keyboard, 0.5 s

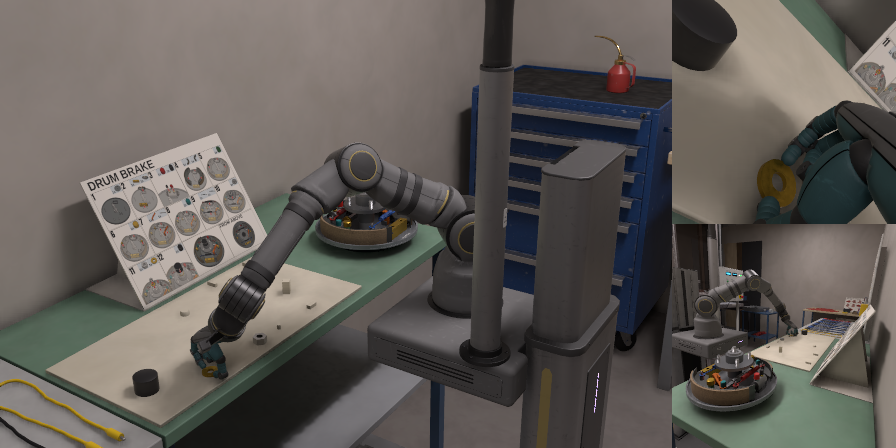R -260 824 1287, -1 100 0, -68 0 74, 20, tips 13 13 90, 15 54 91, 5 36 62. Base. Camera 1689, -1 38 92, 100 3 0

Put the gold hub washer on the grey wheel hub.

> x6 thumb 0 3 0 index 1 -3 -1 middle 1 0 -5
